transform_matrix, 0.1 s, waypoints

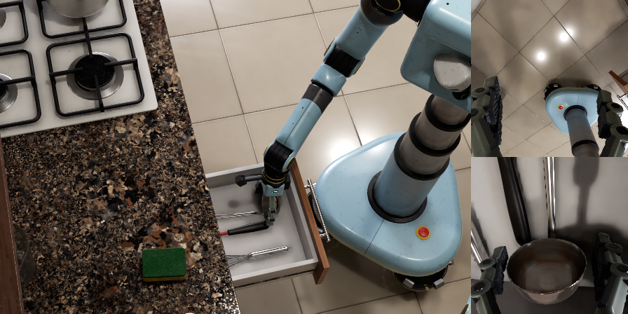R 375 -312 28, 24 6 -97, -75 -62 -22, 97. L 615 241 401, 0 0 -100, 0 -100 0, 104. Camera 1255 -41 2103, -42 -18 -89, -51 86 6
right matrix: 0.617 -0.751 0.236 0.375 -0.781 -0.622 0.062 -0.312 0.100 -0.222 -0.970 0.028; gripper: 0.097
left matrix: 1.000 0.000 -0.003 0.615 0.000 -1.000 -0.001 0.241 -0.003 0.001 -1.000 0.401; gripper: 0.104

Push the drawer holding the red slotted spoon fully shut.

right matrix: 0.619 -0.749 0.239 0.375 -0.779 -0.624 0.064 -0.312 0.101 -0.225 -0.969 0.028
left matrix: 1.000 0.000 0.000 0.614 0.000 -1.000 0.000 0.241 0.000 0.000 -1.000 0.400
